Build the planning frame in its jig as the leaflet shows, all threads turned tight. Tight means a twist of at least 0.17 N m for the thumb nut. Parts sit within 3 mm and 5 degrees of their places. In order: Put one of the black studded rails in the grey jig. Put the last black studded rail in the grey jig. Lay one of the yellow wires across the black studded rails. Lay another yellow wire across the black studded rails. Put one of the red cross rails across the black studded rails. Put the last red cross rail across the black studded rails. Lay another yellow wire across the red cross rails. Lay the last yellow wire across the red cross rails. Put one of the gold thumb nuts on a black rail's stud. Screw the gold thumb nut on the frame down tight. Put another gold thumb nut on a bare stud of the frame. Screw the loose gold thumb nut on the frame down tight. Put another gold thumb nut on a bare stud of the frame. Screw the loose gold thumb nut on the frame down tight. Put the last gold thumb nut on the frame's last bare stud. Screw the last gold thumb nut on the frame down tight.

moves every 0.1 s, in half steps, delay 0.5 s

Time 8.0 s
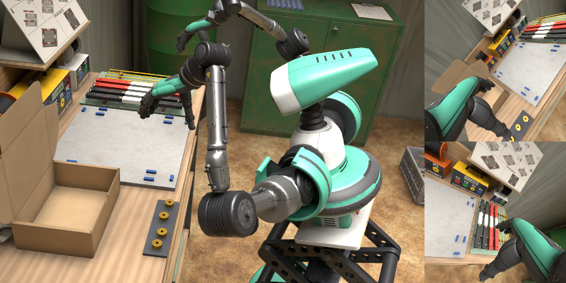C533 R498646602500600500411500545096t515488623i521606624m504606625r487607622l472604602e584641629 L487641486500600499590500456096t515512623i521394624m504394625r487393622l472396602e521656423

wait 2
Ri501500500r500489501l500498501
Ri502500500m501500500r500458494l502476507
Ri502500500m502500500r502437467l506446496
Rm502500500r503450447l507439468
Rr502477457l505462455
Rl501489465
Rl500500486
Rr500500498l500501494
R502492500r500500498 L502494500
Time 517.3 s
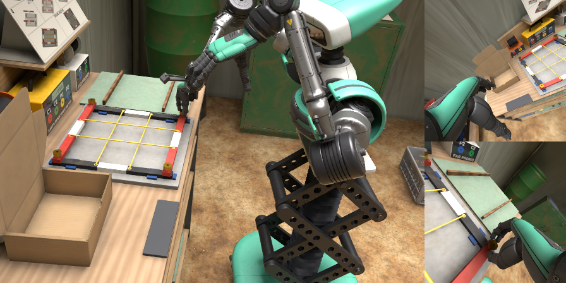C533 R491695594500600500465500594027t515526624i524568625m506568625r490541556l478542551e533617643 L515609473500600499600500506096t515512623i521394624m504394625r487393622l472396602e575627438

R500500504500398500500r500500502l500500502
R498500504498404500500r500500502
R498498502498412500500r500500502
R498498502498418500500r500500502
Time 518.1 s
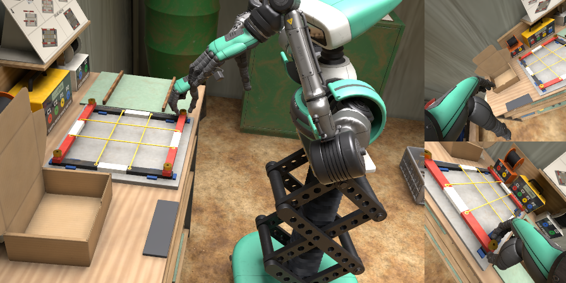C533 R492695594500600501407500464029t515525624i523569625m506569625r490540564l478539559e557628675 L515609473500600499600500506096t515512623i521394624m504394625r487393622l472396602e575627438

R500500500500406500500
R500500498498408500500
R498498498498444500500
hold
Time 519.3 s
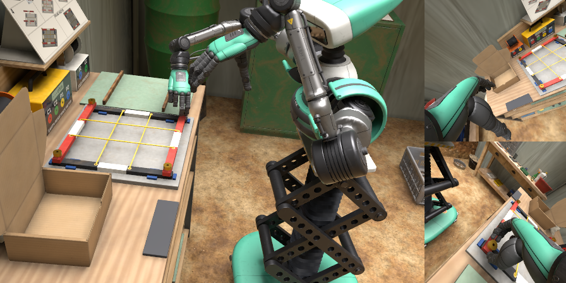C533 R491694595499600500514500401029t515525624i523569625m506569625r490540566l478539559e549638671 L515609473500600499600500506096t515512623i521394624m504394625r487393622l472396602e576626438

R500500502500584500500t501504499i500499500m500497499
R502498502500592502500t502518494i499492497m500490496r500501498l501500498e544484529
R502498500500586502500t504531487i498485494m500484492r500500497
R502498498500584500500t504529488i497484494r500500497l501500497
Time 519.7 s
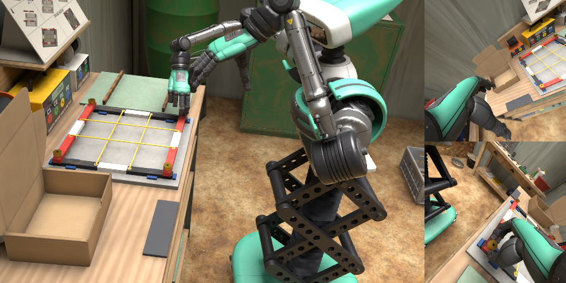C533 R491695595500600500510500400022t515528624i523566625m506565625r490540566l478539559e550638671 L515609473500600499600500506096t515512623i521394624m504394625r487393622l472396602e576626438

R502498498500584500500i497484495m499484493r500500497
R502498498500584500500t503525490i497486496m499486494r500500497l501500498
R502498498500588500500t503524491i498487496m499487495r500500497l500500498
R500498498500598500500t503520492i498489496m500489495r500500497l500500498
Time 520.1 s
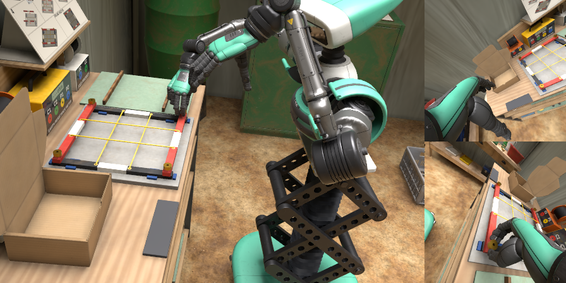C533 R491695595499600501458500409017t515532623i524565625m506563625r490540566l479539559e558636677 L515609473500600499600500506096t515512623i521394624m504394625r487393622l472396602e575626438

R500498498500604500500t502516495i498492497m500491496l500500498
R500498498502608500500t502513496i498493498m500493497r500501497l500501498e423482435
R498498498502608500500t502511496i498494498l500501498
R498498498502610500500t502510497m500494498l500501498e426486415
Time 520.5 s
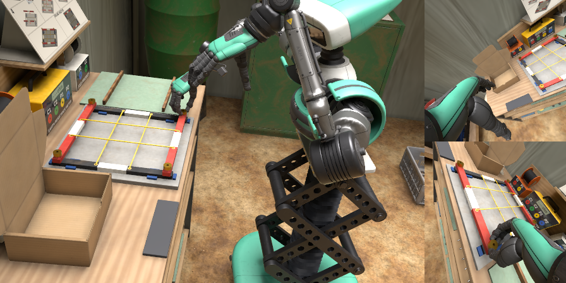C533 R492695595500600500413500450015t515533623i524563625m506562625r490540562l479539556e559634678 L515609473500600499600500506096t515512623i521394624m504394625r487393622l472396602e575627438

R500498498502610500500r500501499e433490409
R502498498502608498500t503516495i498492498m499492497l500501499e447472410
R502498498502608498500t504519494i498491497m499491496r499501499e461450409
R500498498502608498500r499501499e473442410 Le502498500
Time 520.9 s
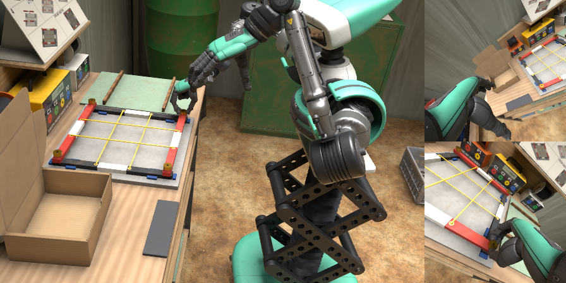C533 R492695594500600499403500523016t515532624i524563625m506562625r490540559l479540553e547632668 L515609473500600499600500506096t515512623i521394624m504394625r487393622l472396602e575627438

R500496498502582498500r499502499e486464439
R500496498500538498500t503518494
R502498500500510498500
R502498500
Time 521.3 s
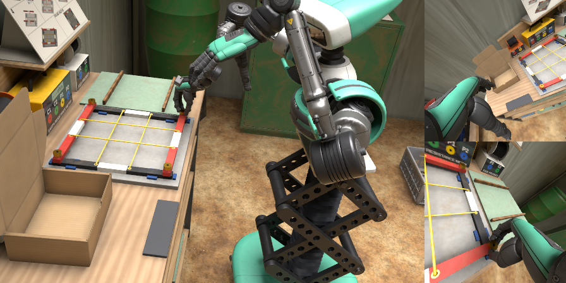C533 R491695594499600499449500586016t514531624i524563625m506562625r490541557l478541551e533628651 L515609473500600499600500506096t515512623i521394624m504394625r487393622l472396602e575627438

hold
Rt501517495
hold
R502496500
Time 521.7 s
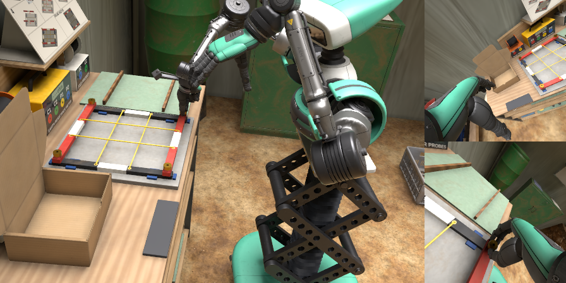C533 R491695594499600500503500600015t515532624i523564625m505562625r489543556l478542551e530621638 L515609473500600499600500506096t515512623i521394624m504394625r487393622l472396602e575626438

Rt501516495m500493497
R502496500t501514495i499491497
Ri499492498
Rt501513496m501494498
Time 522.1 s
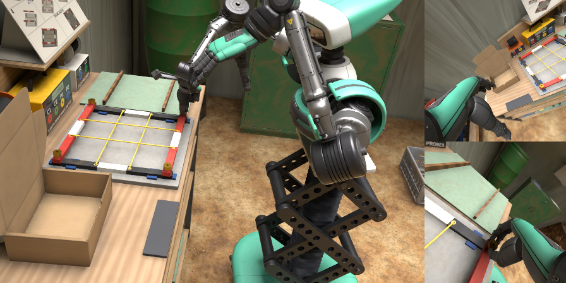C533 R491695594499600500504500600016t515532624i523564625m505562625r489543556l478542551e529621638 L515609473500600499600500506096t515512623i521394624m504394625r487393622l472396602e575626438

Rt500509497i499495498m500496498
R500496500500498500500t500503499i500498499m500499499
R500496500500496500500t500499500i500501500m499500500
R502496500500492500500t500499500i500501500m500501500
R502498500500488500500t500498500i500502500m500502500
R502498500500478500500t500498500i500502500m500502500
R500500500500462500500t500496500i499504500m500506500r500499502l500499501
R500500502500430500500t500496500r500498504l500499504e521482535
R502500502500402500500i500502500m501503500r501497505l501497504
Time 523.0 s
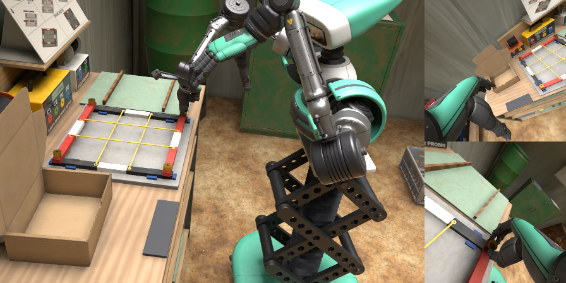C533 R492695594500600500502500600018t516531624i524565625m505563625r489543556l478542551e530621638 L515609473500600499600500506096t515512623i521394624m504394625r487393622l472396602e575626438

R502498502500390500500t500498500m501501500r500499506l501499505e543486571
R502498502500388500500r500500504
R500498502500388500500r500501503l501500503e563506588
R500500500498388500500r500500502l500500502e571532597
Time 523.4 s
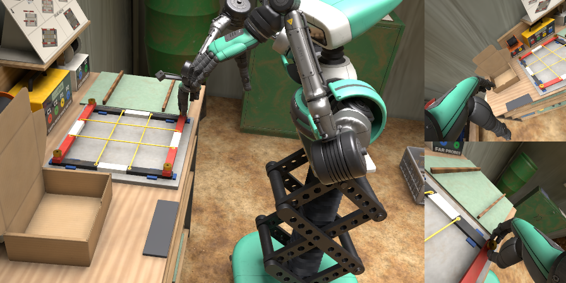C533 R492694594500600500485500599024t515528624i524567625m505566626r489543556l478541551e531620640 L515609473500600499600500506096t515512623i521394624m504394625r487393622l472396602e575626438

R502500500498388500500r500500502
R500500504500392500500l500500501
R498500504498402500500r500499501
R498500502498412500500r500499501
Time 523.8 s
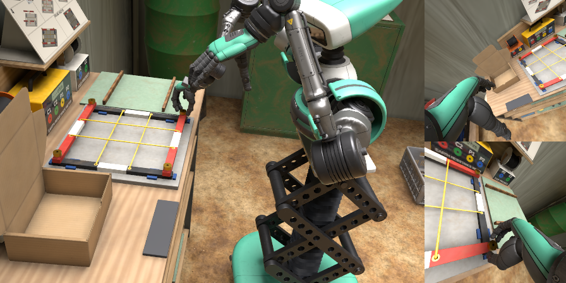C533 R492694594500600501419500559029t515525624i524569625m506569625r490541563l478539557e540617655 L515609473500600499600500506096t515512623i521394624m504394625r487393622l472396602e575626438

R498500502498420500500
R496498502498424500500e507526510
R496498502498426500500e494534504
R498500502500420498500e482540495 Le492504503
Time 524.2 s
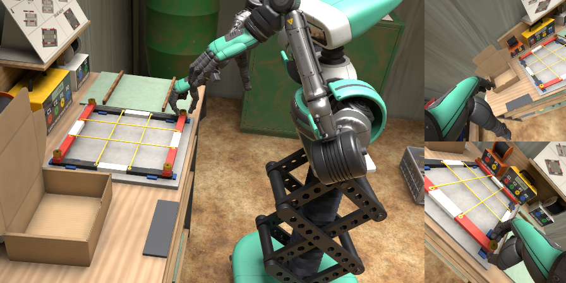C533 R492694594500600501402500480030t515525624i524569625m506569625r490541565l478539559e554625673 L515609473500600499600500506096t515512623i521394624m504394625r487393622l472396602e575626438

R498500502500412500500e467542484
R498498500498422500500
R500500498498456500500
hold
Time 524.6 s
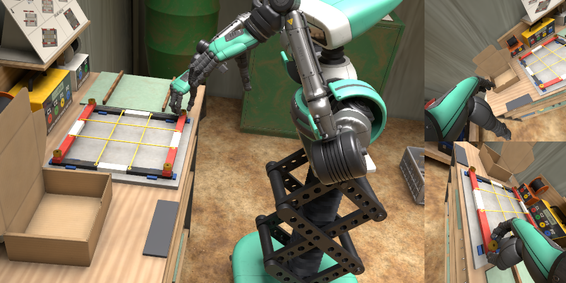C533 R492694594499600501432500427030t515525624i524569625m506569625r490540566l478539559e560630677 L515609473500600499600500506096t515512623i521394624m504394625r487393622l472396602e575626438

R502500500500498500500
hold
hold
hold
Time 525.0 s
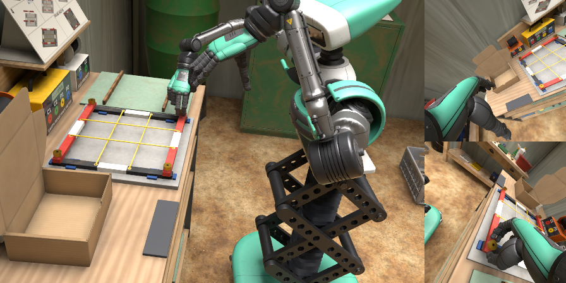C533 R491694595500600500485500401030t515525624i524569625m506569625r490540566l478539559e554637675 L515609473500600499600500506096t515512623i521394624m504394625r487393622l472396602e574627438

hold
R500502502
hold
hold
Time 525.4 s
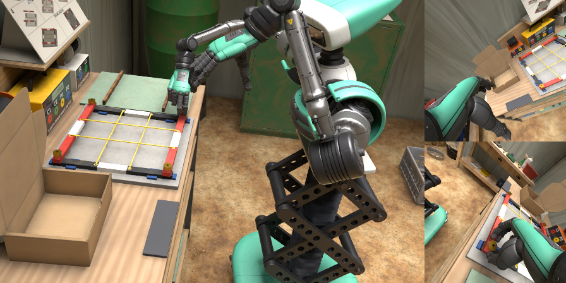C533 R491694594499600500491500400030t515525624i524569625m506569625r490540566l478539559e553637674 L515609473500600499600500506096t515512623i521394624m504394625r487393622l472396602e574627438

hold
R500500500500502500500t500503500i500496500m500495499
R500500498500504500500m500495499
R500500498500510500500t500503500i500495500m500495500
R500498500500520500500t500503500i500495500m500496500
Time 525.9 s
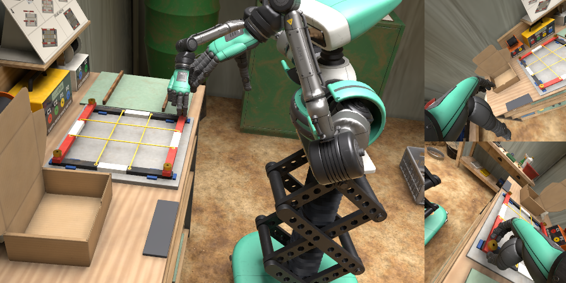C533 R491695595499600500491500400030t515525624i524569625m506569625r490540566l478539559e553638674 L515609473500600499600500506096t515512623i521394624m504394625r487393622l472396602e574627438

R502498502500548500500
R502500502500574500500t500503500i499500500m500498500
R502500500500584500500t500501500i499498500m500499500
R502498500500584500500t501513496i498492497m500493497r500500498l501500499
R502500500500582500500t503525491i498485495m499486494r500500497l501500497
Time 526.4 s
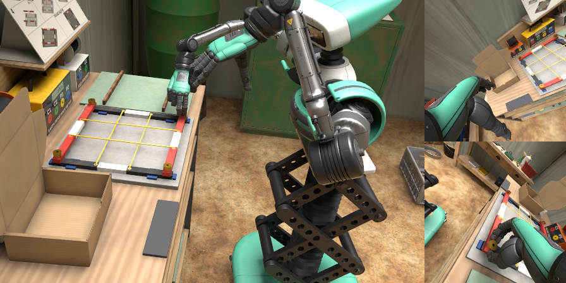C533 R491695594499600500487500401023t515527624i524565625m506565625r490540566l478539559e553638674 L515609473500600499600500506096t515512623i521394624m504394625r487393622l472396602e574627438

R500500500500586500500t503526490i498485495m499484493
R500498500502592500500t503524491i498487496r500500497l501500497
R500498500502598500500t502523492r500500497
R500498500500602502500t502520493i498489496m500487494l500500498
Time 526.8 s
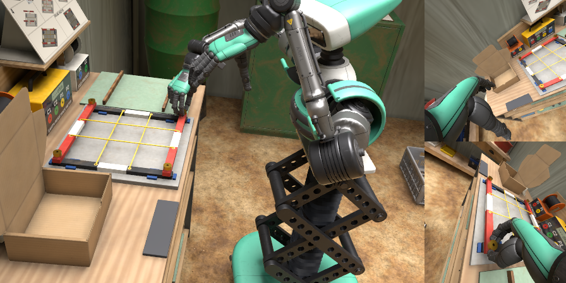C533 R491695594500600500443500418020t515529624i524564626m506564626r490540566l478539559e559637678 L515609473500600499600500506096t515512623i521394624m504394625r487393622l472396602e574627438

R500498498500604502500t502517494i498490497m500490496r500500497l500500498
R500498498500604500500t501514496i498492498m500492497l500500498e424486423
R500498498500602498500t501511497i498494498m500493497r500501497l500501498
R500498498502602498500t501510497i499495498m500494497l500501498e438488416
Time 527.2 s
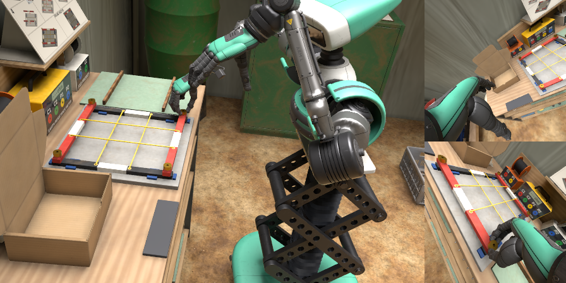C533 R492695594500600500405500468015t515532623i524562625m506563625r490540563l479539556e557635676 L515609473500600499600500506096t515512623i521394624m504394625r487393622l472396602e574627438

R502500498502602498500t502508498i499496499m500495498r500501498e447468412
R502500498502602498500t502507498m500494498r500501499l500501499e461442411
R502498498500602500500t502510497i499494498m500492497e474434416
R500498498500596500500t501511497r499501499l500501499e486446425
